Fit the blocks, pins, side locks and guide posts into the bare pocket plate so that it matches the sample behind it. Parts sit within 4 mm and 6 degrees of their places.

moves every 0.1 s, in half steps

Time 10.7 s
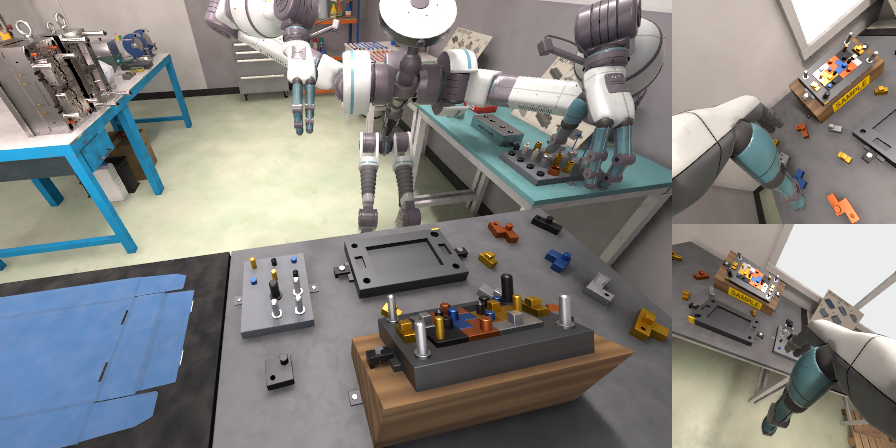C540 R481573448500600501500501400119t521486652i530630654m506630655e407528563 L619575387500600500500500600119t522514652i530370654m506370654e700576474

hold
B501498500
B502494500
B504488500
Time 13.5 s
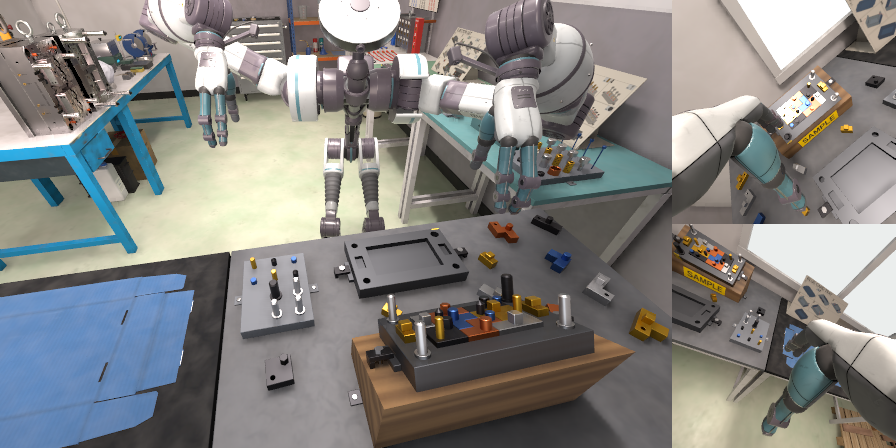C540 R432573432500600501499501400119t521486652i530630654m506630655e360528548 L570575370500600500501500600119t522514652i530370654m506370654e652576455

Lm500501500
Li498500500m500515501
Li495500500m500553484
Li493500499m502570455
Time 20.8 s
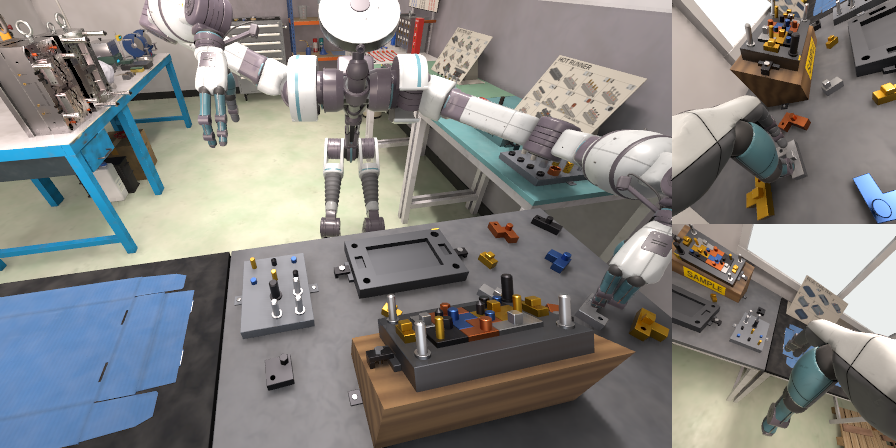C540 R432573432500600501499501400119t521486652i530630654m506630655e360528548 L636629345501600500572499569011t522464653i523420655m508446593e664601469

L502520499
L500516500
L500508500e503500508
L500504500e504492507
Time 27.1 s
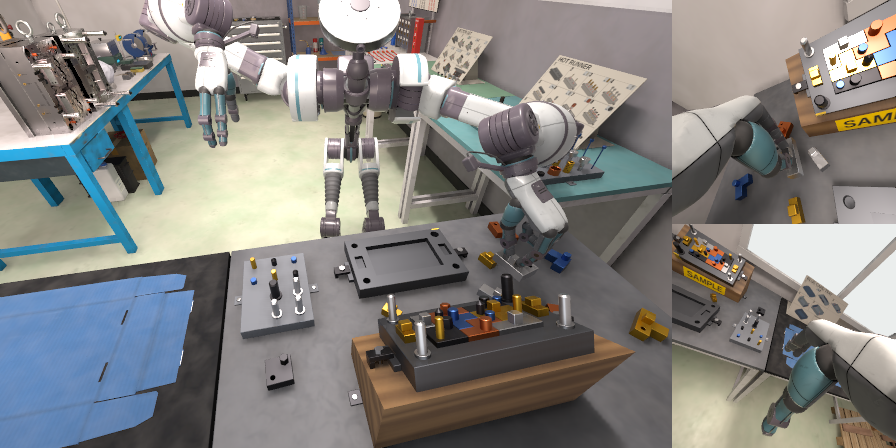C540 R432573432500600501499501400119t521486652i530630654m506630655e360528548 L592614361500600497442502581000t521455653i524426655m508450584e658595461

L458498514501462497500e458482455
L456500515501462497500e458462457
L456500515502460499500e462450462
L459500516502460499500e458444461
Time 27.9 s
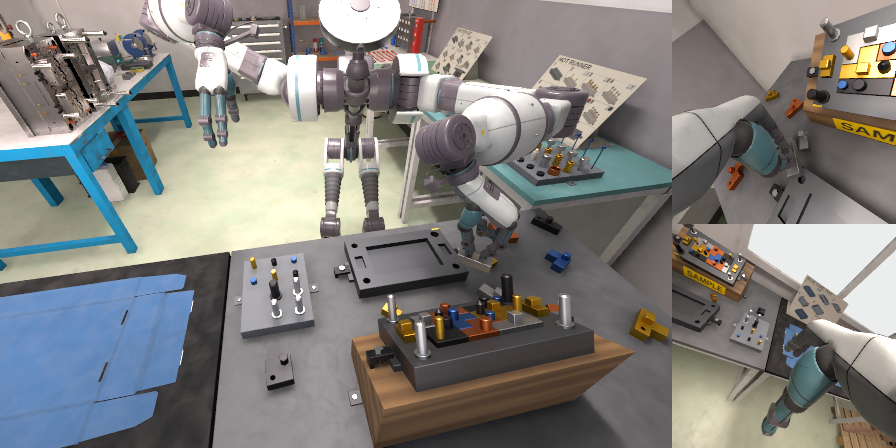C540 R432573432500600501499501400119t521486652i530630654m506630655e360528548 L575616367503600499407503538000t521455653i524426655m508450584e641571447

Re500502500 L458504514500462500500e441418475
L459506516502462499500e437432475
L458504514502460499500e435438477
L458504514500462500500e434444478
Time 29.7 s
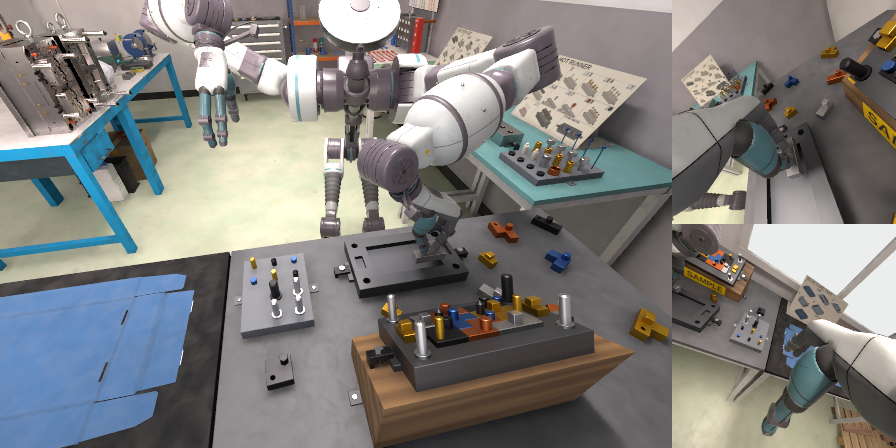C540 R432573432500600501499501400119t521486652i530630654m506630655e360528548 L553620375503600501405504468000t521455653i524426655m508450584e606541438

hold
L498500501e494492502
L498504501497502499500e489482504
L499508503e489482504
L501508502e490488501
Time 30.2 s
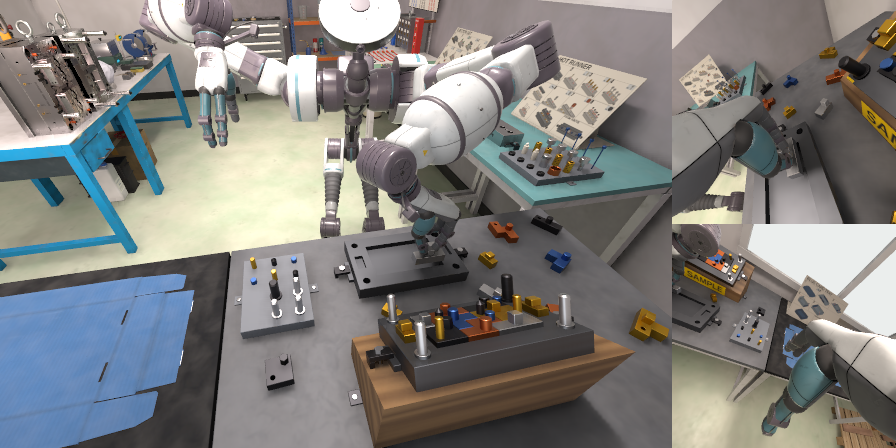C540 R432573432500600501499501400119t521486652i530630654m506630655e360528548 L552621375504600500405504469000t521455653i524426655m508450584e605538438

L500510500e492492501
L500512500
L500512500
L500512500
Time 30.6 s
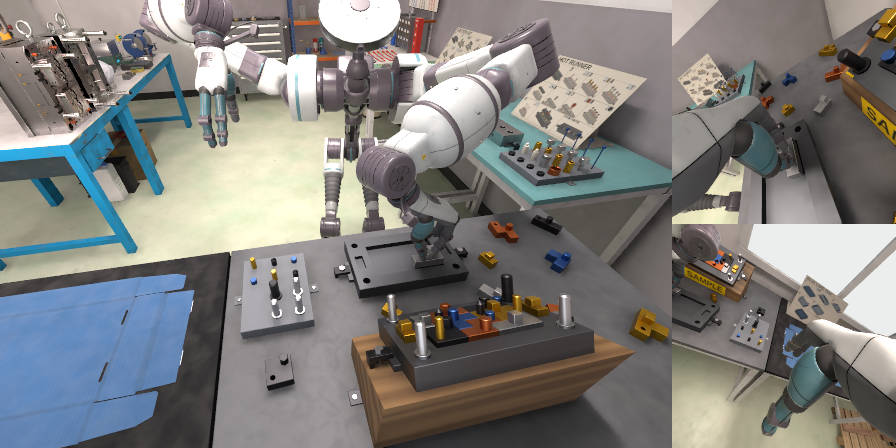C540 R432573432500600501499501400119t521486652i530630654m506630655e360528548 L553624375504600500405504469000t521455653i524426655m508450584e604538438

L502508499
L502508499
L502506499
L500506500
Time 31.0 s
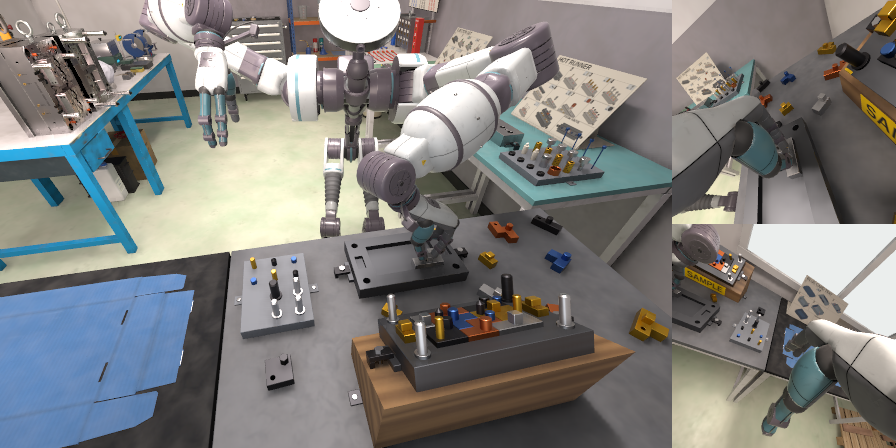C540 R432573432500600501499501400119t521486652i530630654m506630655e360528548 L553627375504600500405504469000t521455653i524426655m508450584e604540437

hold
hold
L501496502
hold
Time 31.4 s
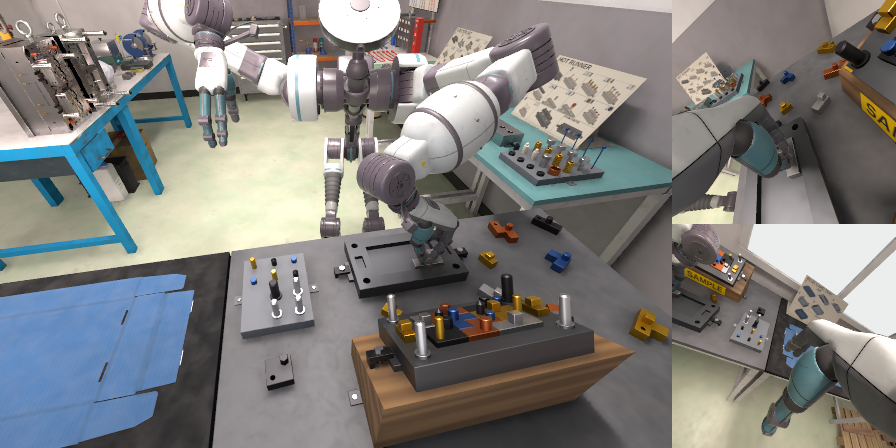C540 R432573432500600501499501400119t521486652i530630654m506630655e360528548 L553627375504600500405504469000t521455653i524426655m508450584e604540437

hold
hold
L500500500t502489497i502511497m500501501
Lt499500500i500501500m500499500
Lt500501500i500499500m500499500
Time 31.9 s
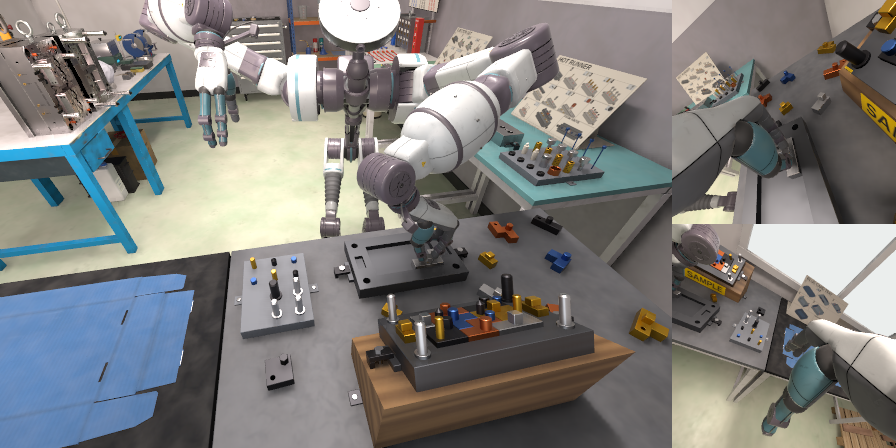C540 R432573432500600501499501400119t521486652i530630654m506630655e360528548 L553627375504600500405504469000t521456653i524426655m508450584e604540437

hold
Lt501500499i500500499
Lt501501500i500499500m500501500
Lt500505500i499495500
Lt500507500i499493500m500499504
Li499496500m501498505
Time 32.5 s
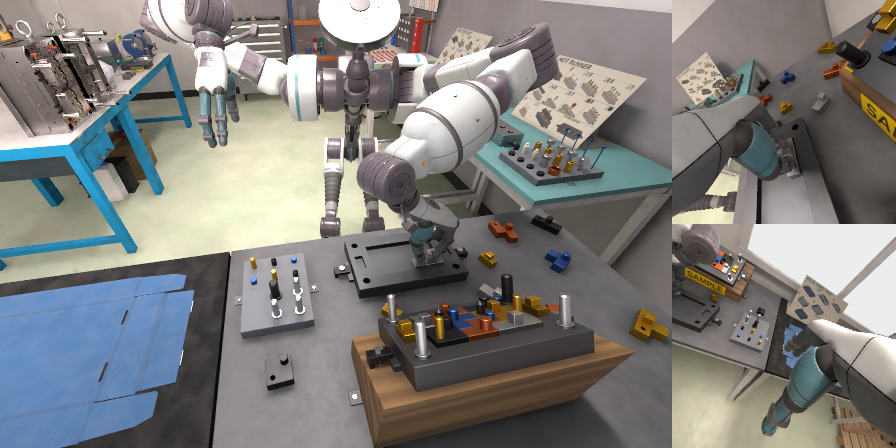C540 R432573432500600501499501400119t521486652i530630654m506630655e360528548 L553627375504600500405504469007t521462653i523420655m508449585e604540437

Lt501503500i500499500m501499504
L502492499m500500503
L506478498500502500500m500499502
L517466494500506500500m500499502
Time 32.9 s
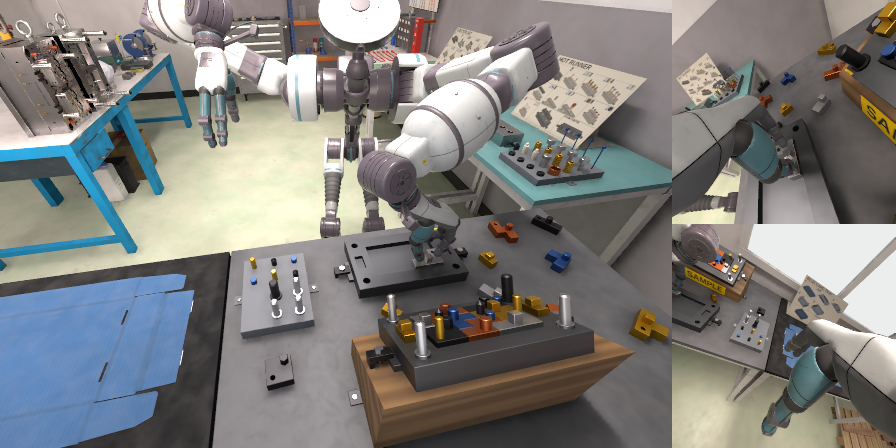C540 R432573432500600501499501400119t521486652i530630654m506630655e360528548 L553625375504600500405504469011t522465653i523419655m509448590e605539438

L532460489500510500500
L551464481500514500500m500499502e530478521
L570472475500520500500e542482524
L585482470499524498500m500499502e556490528
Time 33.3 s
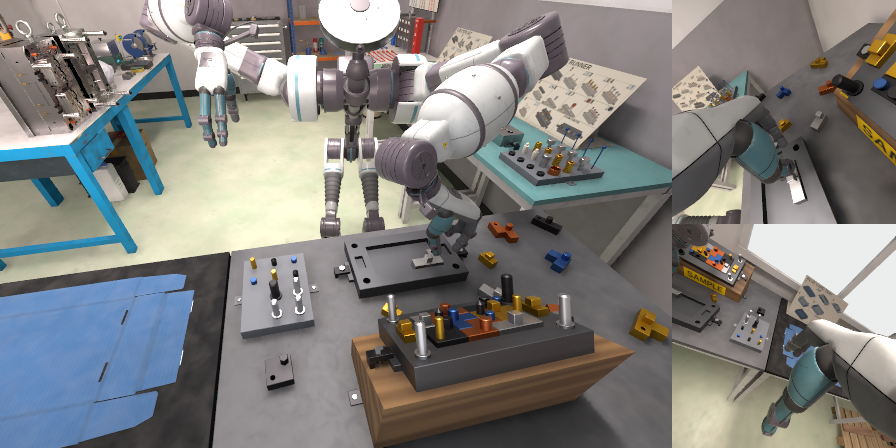C540 R432573432500600501499501400119t521486652i530630654m506630655e360528548 L563618371504600500402504479012t522465653i523419655m509447592e611535442

L595490464500526500500m500499501e563496530
L601498462500528500500e565502531
L603500461498530501500
L603500461497532499500e580528532
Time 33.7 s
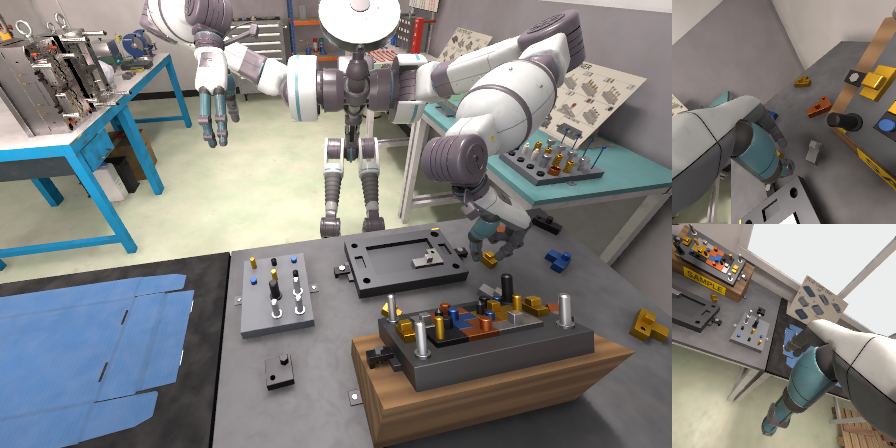C540 R432573432500600501499501400119t521486652i530630654m506630655e360528548 L584617363504600500400504499012t522465653i523419655m509446593e625535448

L606500463497532499500e583538533
L606502463497530499500e583548533
L605502461498530501500e577548535
L605502461498530501500e573550537
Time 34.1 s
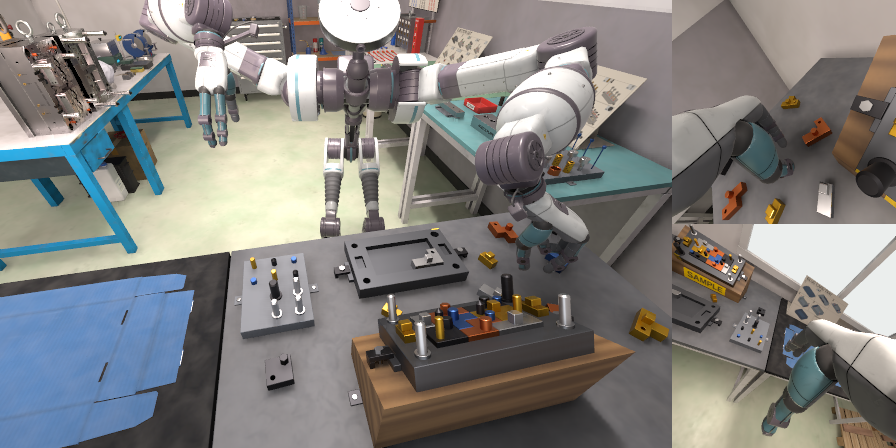C540 R432573432500600501499501400119t521486652i530630654m506630655e360528548 L606617355504600499402504522012t522465653i523419655m509446593e641544455

L605502461497530499500e565544537
L605502461497530499500
L603504461498532501500e557546538
L603508461498530501500
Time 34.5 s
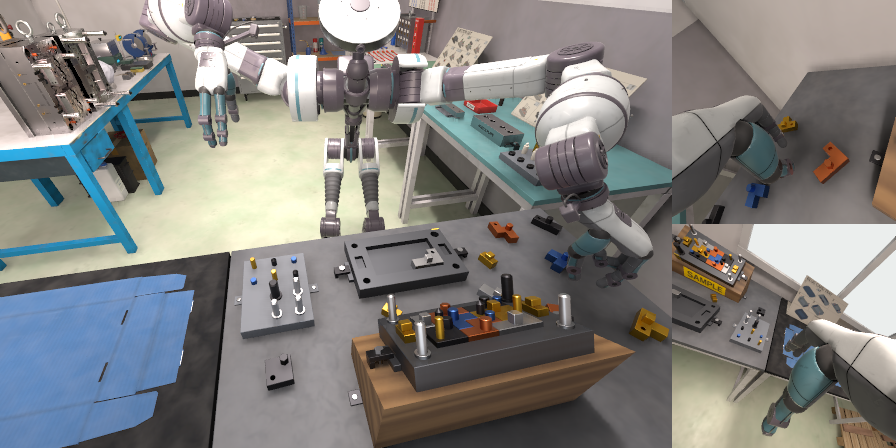C540 R432573432500600501499501400119t521486652i530630654m506630655e360528548 L627617347504600499410504543012t522465653i523419655m509446593e653553462

L603516461497530499500
L595524464496528499500
L585532470496524501500e526524521
L568536475498520501500
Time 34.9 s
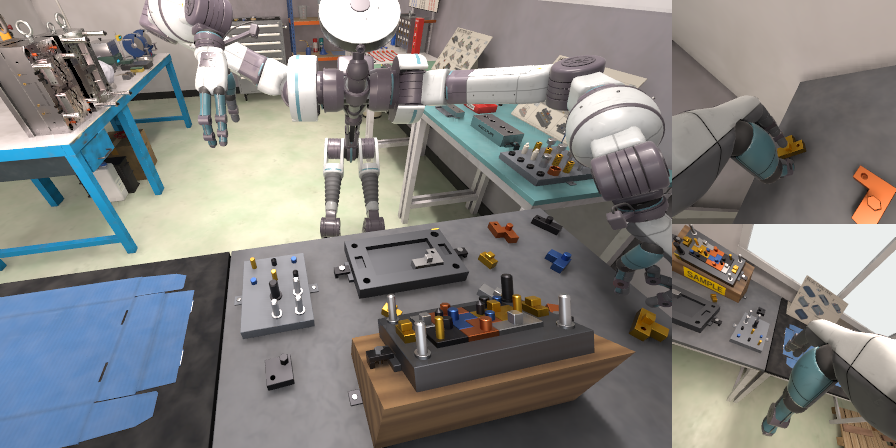C540 R432573432500600501499501400119t521486652i530630654m506630655e360528548 L648622339504600498420505560012t522465653i523419655m509446593e660560467

L550532479497516499500
L532524487497510499500
L517514494498504501500
L508506497498502501500
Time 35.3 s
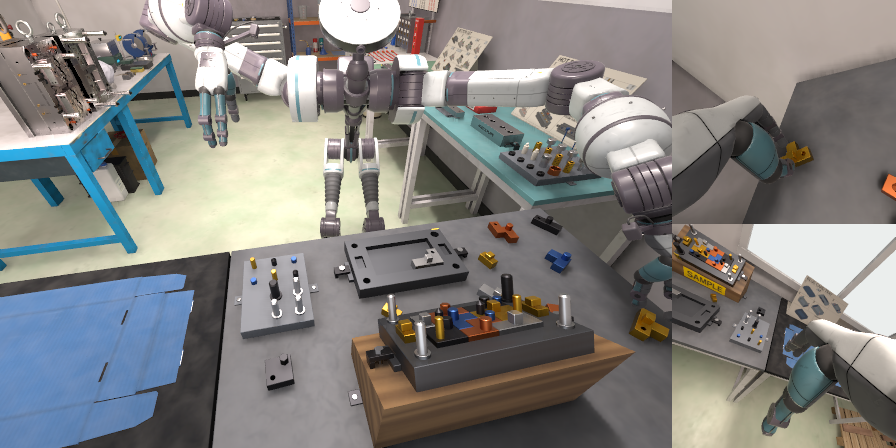C540 R432573432500600501499501400119t521486652i530630654m506630655e360529548 L655627336504600497425505566012t522465653i523419655m509446593e662563468

hold
L499502498
hold
hold
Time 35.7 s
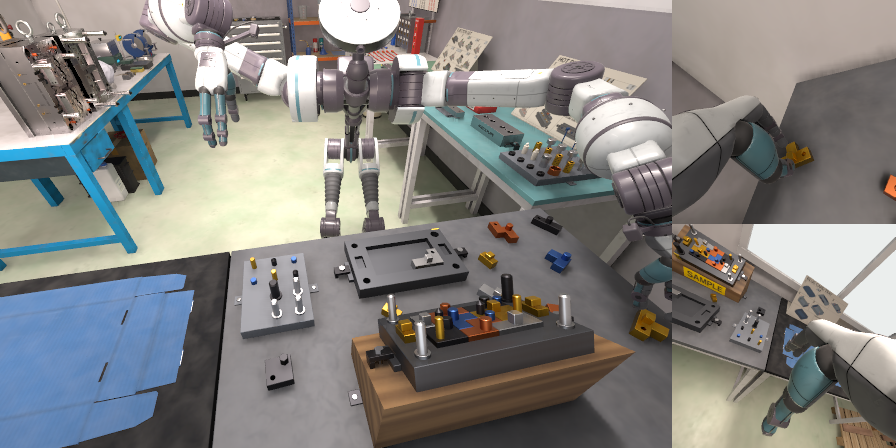C540 R432573432500600501499501400119t521486652i530630654m506630655e360529548 L656627336504600496425505566012t522465653i523419655m509446593e662564468

hold
L500510500
L503522501
L503526501
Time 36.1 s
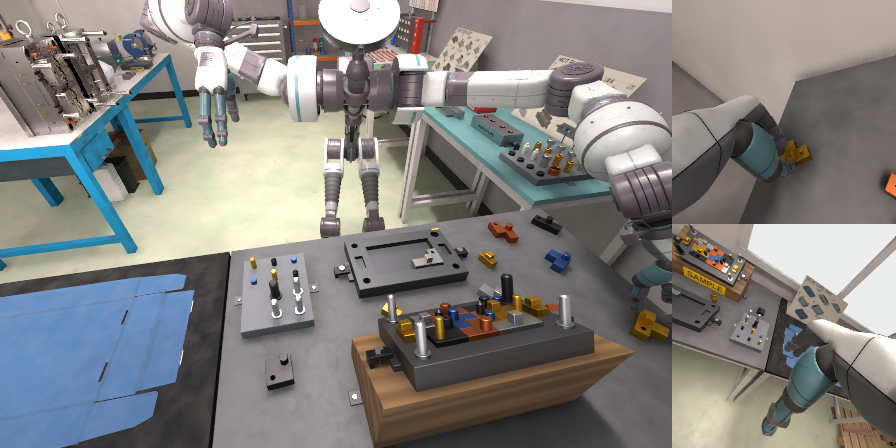C540 R432573432500600501499501400119t521486652i530630654m506630655e360529548 L656630336504600496425505566012t522465653i523419655m509446593e662565468

L502522499
L500514500
L500510500
hold
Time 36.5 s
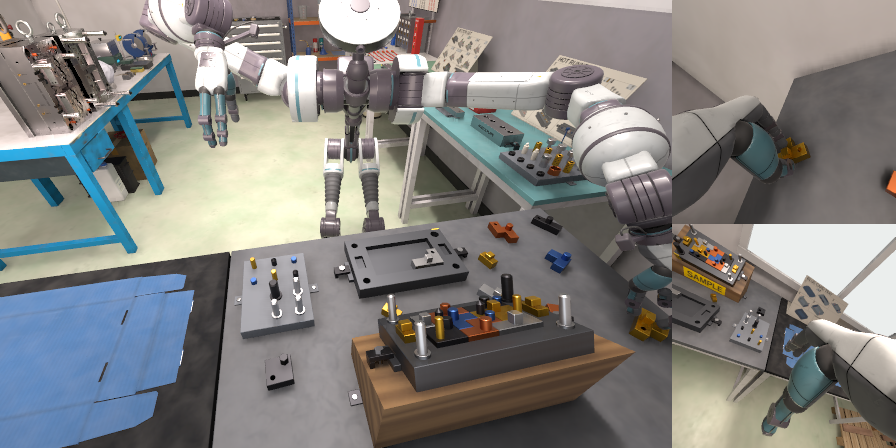C540 R432573432500600501499501400119t521486652i530630654m506630655e360529548 L656633336504600496425505566012t522465653i523419655m509446593e663566468

L500504500
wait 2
L500500500t500497500i500503500
L500498500t499495500i500505500
Lt500496500
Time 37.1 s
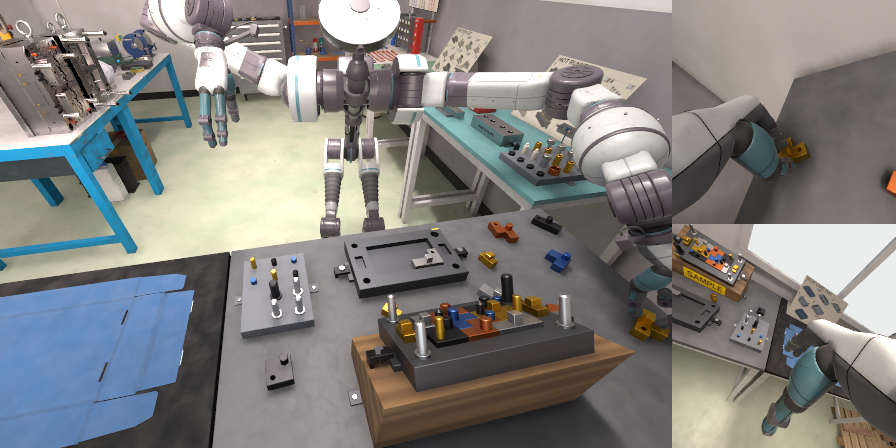C540 R432573432500600501499501400119t521486652i530630654m506630655e360529548 L656632336504600496425506566007t521462653i523423655m509446593e663566468

Lt500496500i501505500
Lt500496500i501505500
Lt500496500i500501500
Lt500496500
Lt500500499i500503499
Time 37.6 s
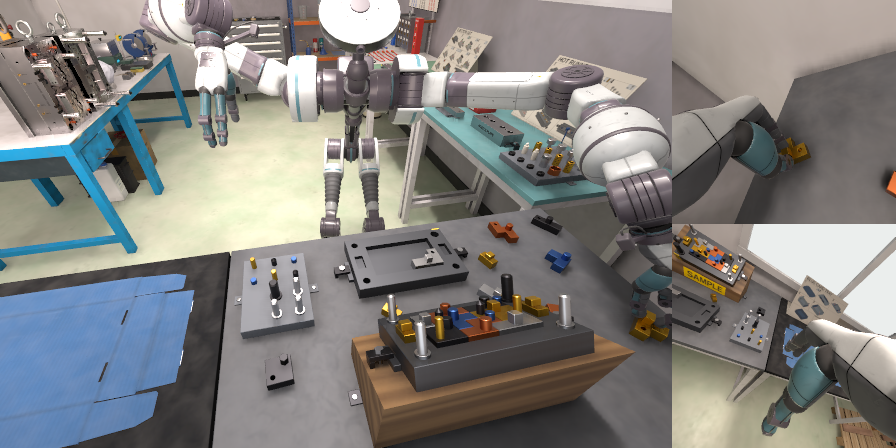C540 R432573432500600501499501400119t521486652i530630654m506630655e360529548 L656632336504600496425505566002t521457653i524424655m509446593e663566468

Lt501493498i502512497m500500498
Lt501485495i503520494m500501496
Lt502479493i504523492
Lm500500496
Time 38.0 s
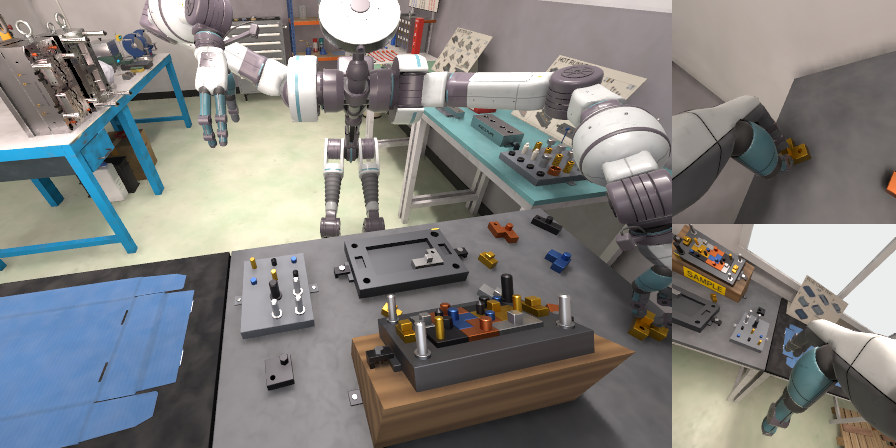C540 R432573432500600501499501400119t521486652i530630654m506630655e360529548 L656632336504600496425505566000t521457653i524428655m509447589e663566468

L498496501t503478493m500500496
L500490500m500500496e499488503
L500482500t503478492m500500496
L500472500
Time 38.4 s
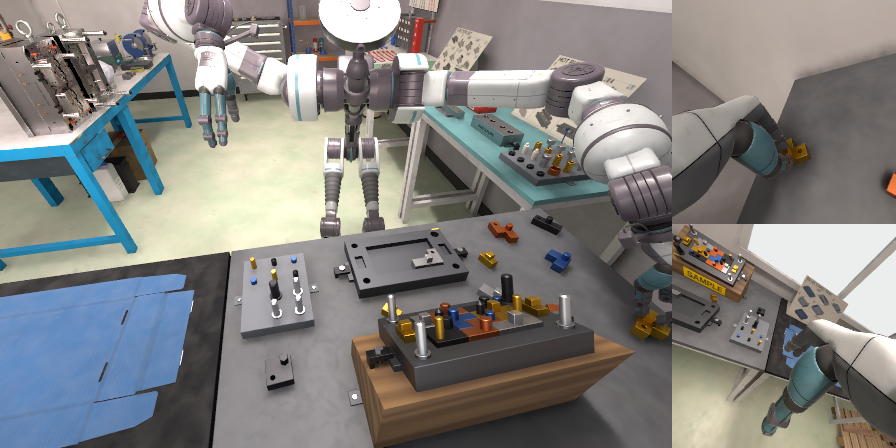C540 R432573432500600501499501400119t521486652i530630654m506630655e360528548 L656630336504600496425505566000t521456653i524427655m509446584e662564468

L498472501i504522491m500500496
L500468500
L500474500
L500482500m500499498
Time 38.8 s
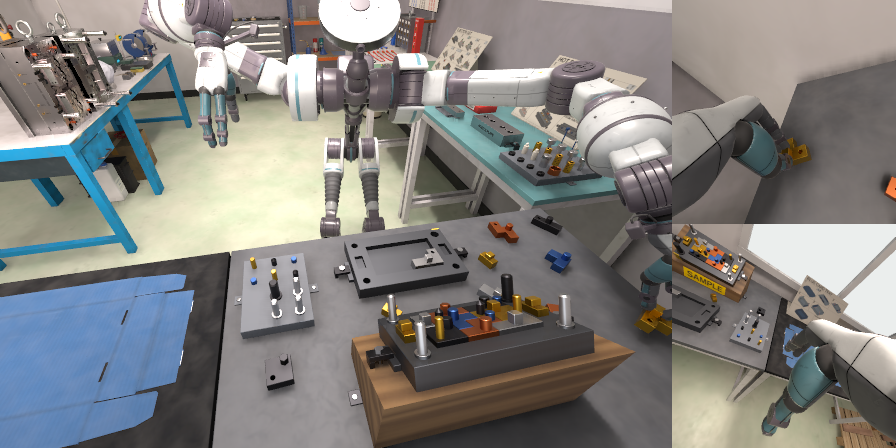C540 R432573432500600501499501400119t521486652i530630654m506630655e360528548 L656625336504600496425505566000t521456653i526428655m509446581e662563469

hold
L498494501
Lm500498499
hold
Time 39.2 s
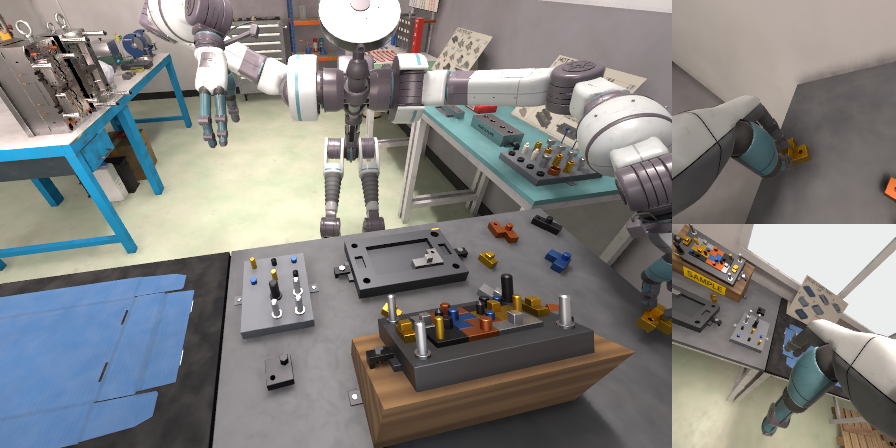C540 R432573432500600501499501400119t521486652i530630654m506630655e360528548 L656625336504600496425505566000t521456653i526428655m509444579e662563469

hold
hold
Lm499502502
hold
Lm499503502
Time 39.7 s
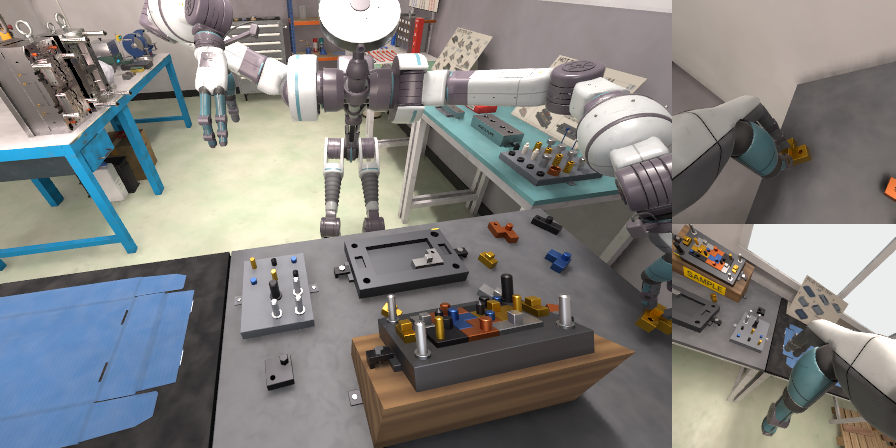C540 R432573432500600501499501400119t521486652i530630654m506630655e360528548 L656625336504600496425505566000t521456653i526428655m508445580e662563469

Lm500503502
hold
Lm500502502
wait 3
L484480508500502500500
